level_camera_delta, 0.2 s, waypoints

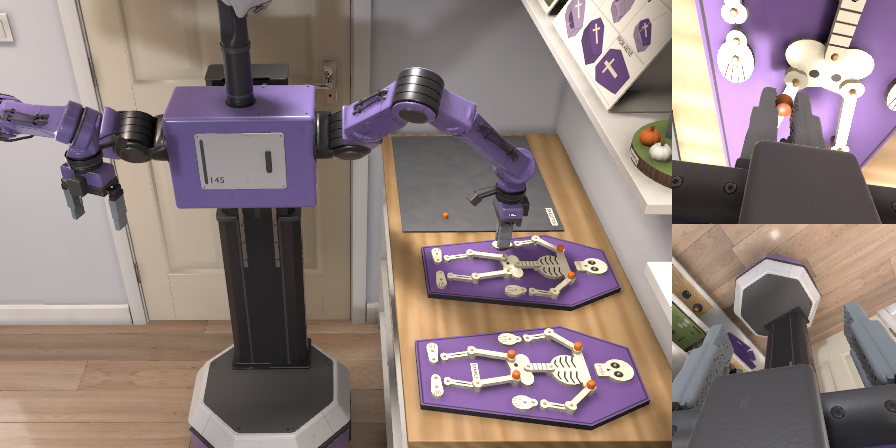R -490 860 1213, 0 100 0, -93 0 37, 94. L 389 1071 1403, 0 100 1, 0 1 -100, 15. Base. Camera 1146, -1 59 81, 100 1 0

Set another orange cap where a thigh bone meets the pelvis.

R500499501500500500500 L507505490499500499485 B500500500
